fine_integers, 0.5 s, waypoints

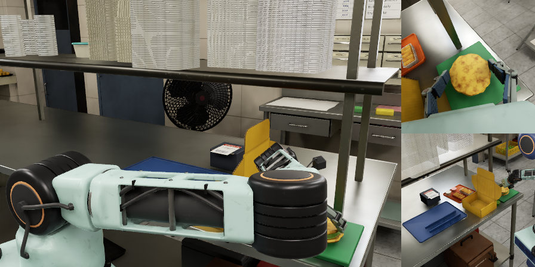R 650 -107 56, 70 -2 -71, -3 -100 0, 108. Base. Camera -155 -561 532, 63 72 -27, 75 -66 -1
65017,-10706,5576,28974,-467,11953,10763,0,0,0

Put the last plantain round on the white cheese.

64924,-10675,5268,28989,-465,11914,12982,-13,-12,0
